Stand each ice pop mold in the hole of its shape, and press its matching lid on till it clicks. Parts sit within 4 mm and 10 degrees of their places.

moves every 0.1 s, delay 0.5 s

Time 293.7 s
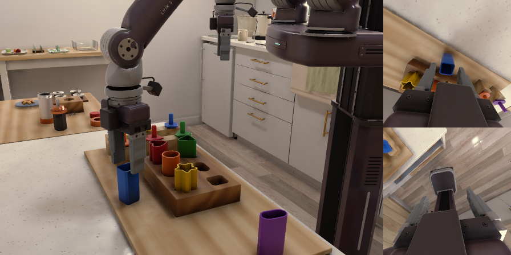C519 R526542547501600501498499600094e550420558 L469579413500600500429500570054e515477439

hold
L500499501500500500500
hold
L501496501
L501487501500500500493
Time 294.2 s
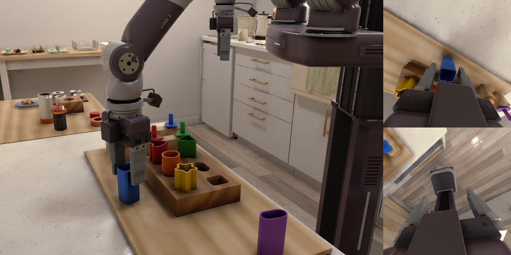C519 R526542547501600501498499600094e550420558 L469582413500600500429500570053e515479439

L502475501500501500504
L509461502500503500500
L517452502500505500500
L530455503500508500500
L543464504500510499500
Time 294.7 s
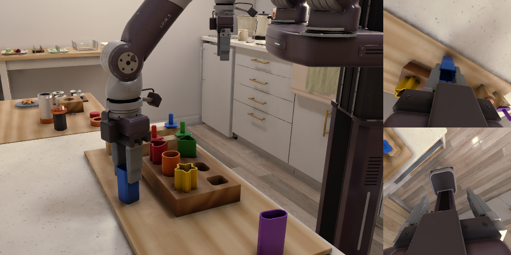C519 R526542547501600501498499600094e550420558 L469581413500600500429500570034e515478439

L552475505500511499500
L556483505500511499500
L558491506500511499500
L557498506500511499500
L550514505500509499500
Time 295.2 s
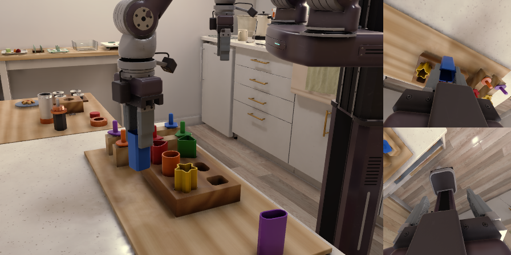C519 R526542547501600501498499600094e550420558 L480561414499600499437500578034e524455441

L540529504500507499500
L524533503500504499500
L510528501500502499500
L503516501
hold
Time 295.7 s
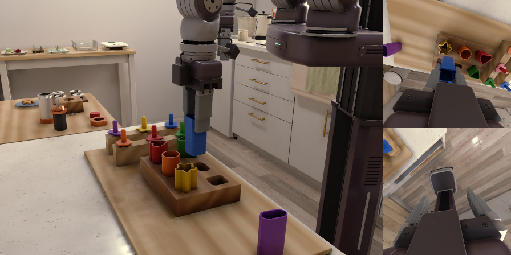C519 R526542547501600501498499600094e550420558 L508559417499600500453500588034e537443440

hold
hold
L502502501
L502506501
L502509502
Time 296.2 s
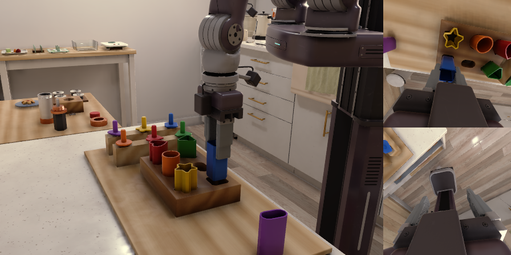C519 R526542547501600501498499600094e550420558 L514571417500600500456500590034e535450436

L501509502
L501512501
L501515501
L501514501
L501510501
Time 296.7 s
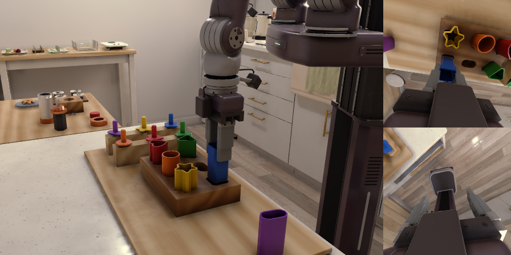C519 R526542547501600501498499600094e550420558 L514573418500600500456500590034e535452436

hold
hold
hold
L501499501500500500510
hold
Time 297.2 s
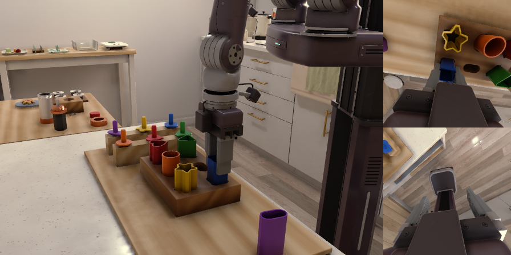C519 R526542547501600501498499600094e550420558 L514580418500600500456500590034e533458434

hold
hold
L501493501
L501484501
L502472498
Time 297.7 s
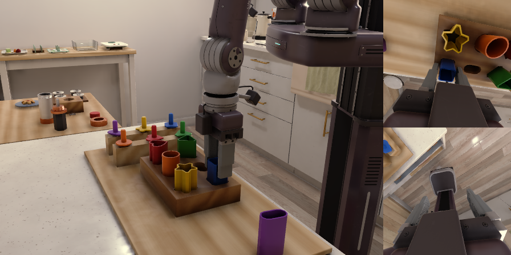C519 R526542547501600501498499600094e550420558 L514580418500600500456500590044e532458434

L504461493
L509462482500502500500
L515473467500503500500
L519488456500504500500
L521500452500505500500
L521506452500505500500
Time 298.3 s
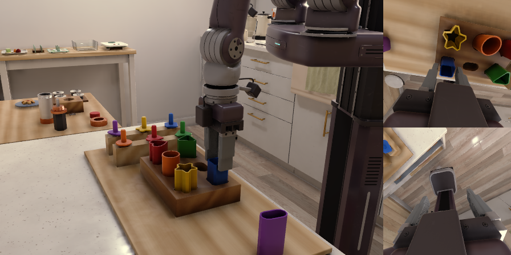C519 R526542547501600501498499600094e550420558 L515572417500600500456500590044e536449436

L521508452499505500500
L521509453499505500500
L521511455499504499500
L518513461499503499500
L513515473
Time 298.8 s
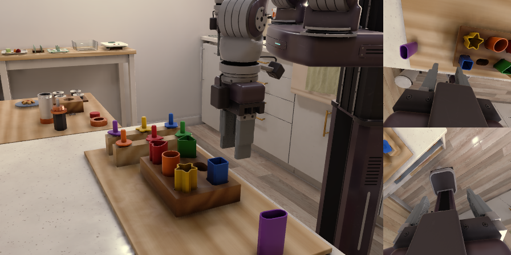C519 R526542547501600501498499600094e550420558 L524565395499600501463499593044e546449426

L507512485
hold
L501500500
hold
hold
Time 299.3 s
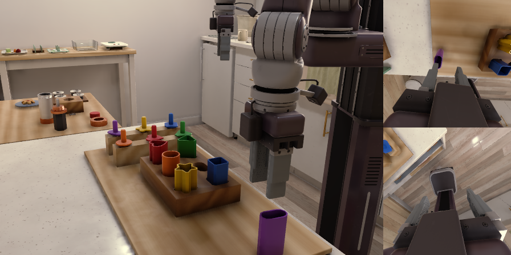C519 R526542547501600500498500600094e550420558 L533570375500600501469499595044e552460414

hold
hold
L500500501
hold
hold
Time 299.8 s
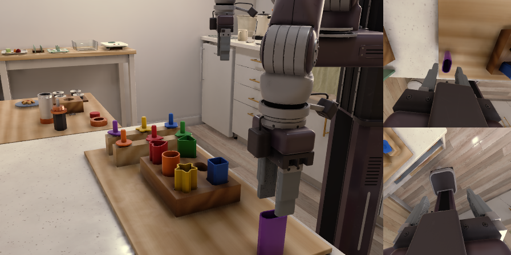C519 R526542547501600501498499600094e550420558 L534572372500600500469500595044e552462413

hold
L501508500
L502517500
L502522500
L501520501500501501474
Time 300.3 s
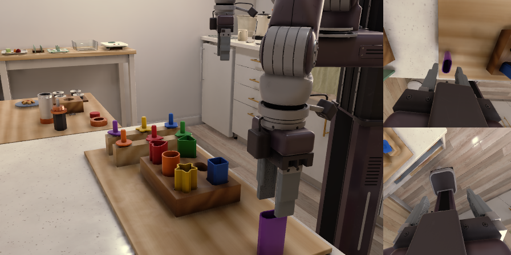C519 R526542547501600501498499600094e550420558 L533573372500600500469500595044e552462413

L500512501
L501503501499500500500
hold
L501497501
L500489501500503500493
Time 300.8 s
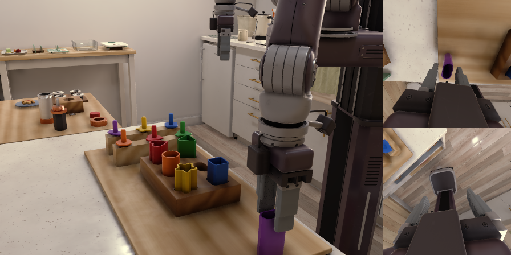C519 R526542547501600501498499600094e550420558 L534581372500600501469499595044e551469411

L499479503500507500504
L497467509500512500500
L495461516500517500500
L491464526500521500500
L487472534501522500500
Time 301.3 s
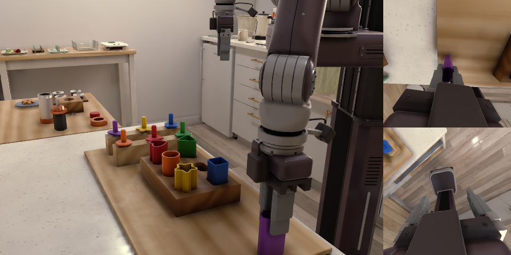C519 R526542547501600501498499600094e550420558 L534581372500600500471500596023e551468411

L484481539501523500500
L482487542501524500500
L482491544501525500500
L482492545501525500500
L482493544500525500500
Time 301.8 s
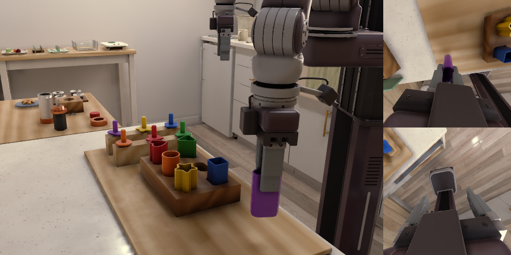C519 R526542547501600501498499600094e550420558 L529564382500600499501501600023e550452420

L482493544500525500500
L482492545501525500500
L482493545501525500500
L482497544501524500500
L483503543501523501500
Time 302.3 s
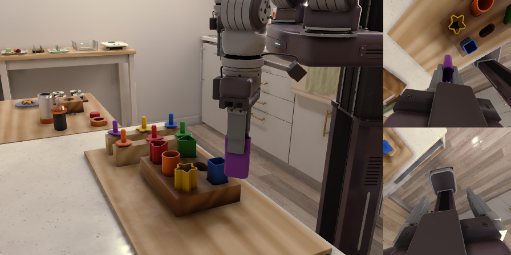C519 R526542547501600501498499600094e550420558 L520560404500600499544501590023e544444433

L485515537501521501500
L488526530500519500500
L494529518500515500500
L498525508500510501500
L501515503
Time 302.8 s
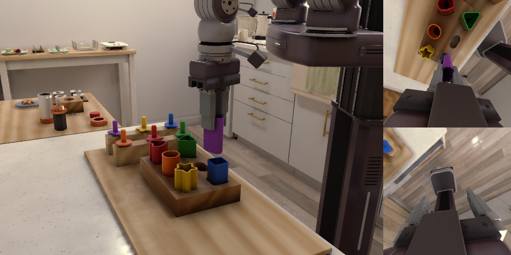C519 R526542547501600501498499600094e550420558 L510558426500600500578500563023e537440446

L501505501
L501499501500501500500
hold
L500499501500500500500
hold
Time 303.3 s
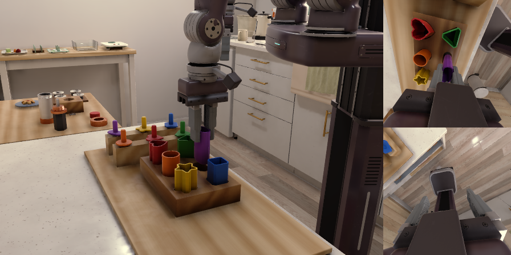C519 R526542547501600501498499600094e550420558 L506570434500600500590500544023e530449447

L500502500
L500506500
L501509500
L501510501
L501512501
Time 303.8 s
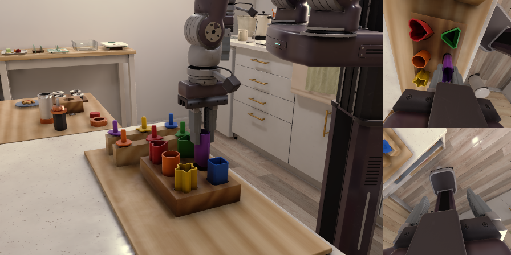C519 R526542547501600501498499600094e550420558 L506571434500600500590500544023e529449447

L501515501
L501513501
L501510501500499501500
hold
hold
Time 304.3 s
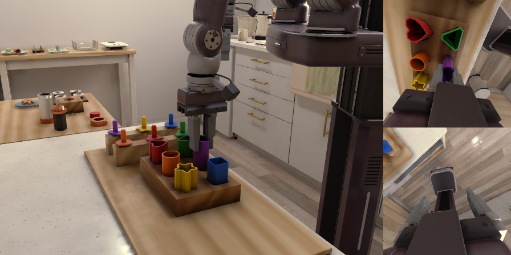C519 R526542547501600501498499600094e550420558 L506576434500600500590500544023e527453446

hold
L501499501500500500510
hold
hold
hold
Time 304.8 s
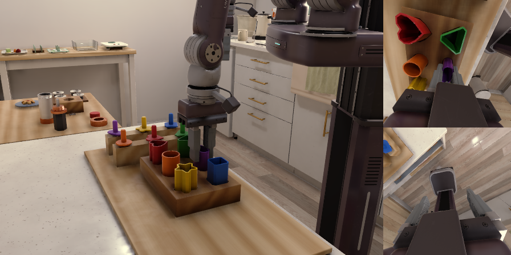C519 R526542547501600501498499600094e550420558 L506580434499600500590500544023e526457445

L501493501
L500484501
L499472504500499500500
L498461511500498500500
L494461524500495500500
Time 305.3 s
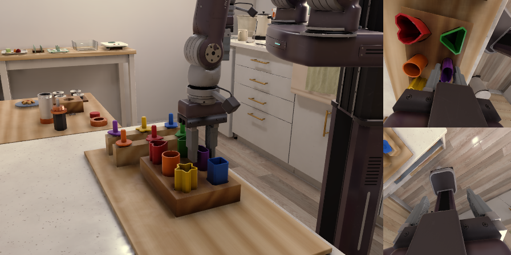C519 R526542547501600501498499600094e550420558 L506580434500600500590500544033e526457445

L489472539500490499500
L486486549500486499503
L484497552501484500500
L484502553501482500500
L484503553501480500500
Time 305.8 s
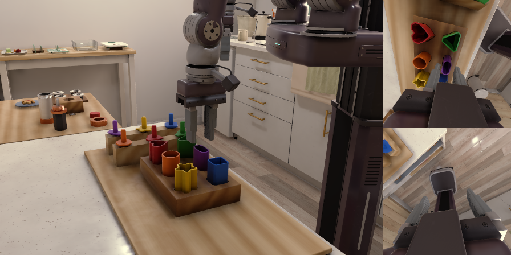C519 R526542547501600501498499600094e550420558 L505566438499600500588501548033e530445451

L485503554501480500500
L485503554501481500500
L484503553501483500500
L484505552501486500500
L487508545501490501500
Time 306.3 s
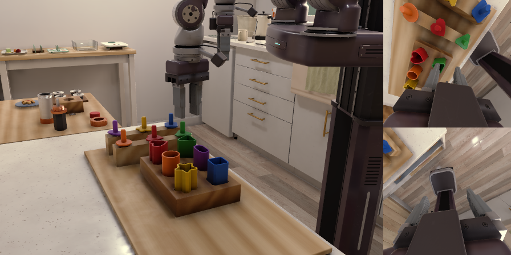C519 R526542547501600501498499600094e550420558 L496564464500600499570501571036e526444469

L491511533501494501500
L495510519
L499505508501499500500
hold
hold
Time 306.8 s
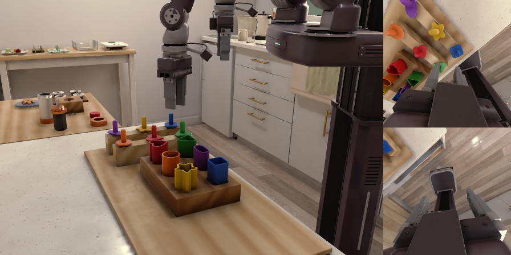C519 R526542548501600501498499600094e550420558 L488566490500600499548501588036e522448486

hold
hold
L499506500
L497513500
L497518500
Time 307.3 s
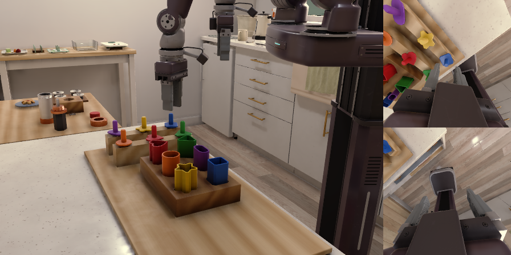C519 R526542547501600501498500600094e550420558 L486569495500600500546500589036e520451489

L499520500
L501519500
L501516500
L501509500
hold
hold
